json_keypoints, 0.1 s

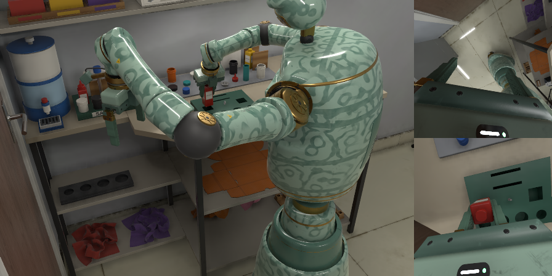R 478 -222 97, 23 -26 -94, -70 -72 3, 35. L 413 410 324, 0 0 -100, 0 -100 0, 110. Base. Camera -135 1150 889, 34 -76 -56, -92 -39 -3
{"right": {"points": [450.6, -191.1, 210.1, 497.2, -202.3, 96.7, 458.8, -241.8, 98.2]}, "left": {"points": [412.6, 410.0, 444.1, 412.6, 345.0, 324.1, 412.5, 475.0, 324.0]}, "base": [0.0, 0.0, 0.000]}

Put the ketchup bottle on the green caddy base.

{"right": {"points": [454.1, -192.1, 208.3, 497.5, -203.3, 93.9, 460.5, -241.1, 95.8]}, "left": {"points": [412.7, 410.3, 443.8, 412.7, 345.2, 323.9, 412.6, 475.2, 323.8]}}
